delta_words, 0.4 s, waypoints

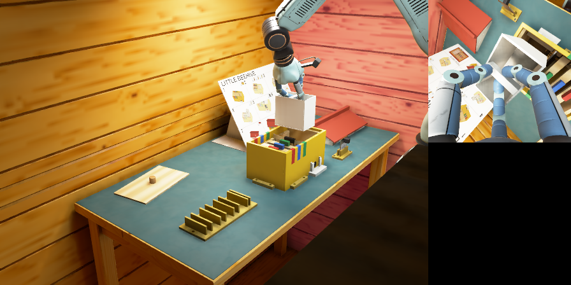R 251 419 1376, 34 85 41, -56 53 -64, 16, tips 0 -21 146, 12 6 146, -13 6 147. Base. Camera 663, -1 39 92, 100 3 0

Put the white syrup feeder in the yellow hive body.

R right 14 down 5 near 4 tipaway 0 close 14t500499500i491498496m509499496 B500500500
